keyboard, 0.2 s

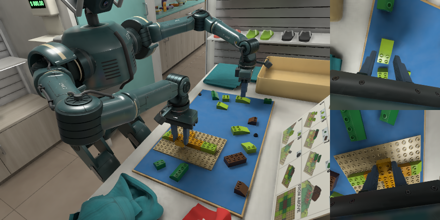R 12 479 566, 0 100 1, -86 0 52, 30. L 323 481 869, 1 100 -1, -42 -1 -91, 40. Base. Camera 543, -5 53 85, 100 9 0

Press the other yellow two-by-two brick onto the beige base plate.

R> x30
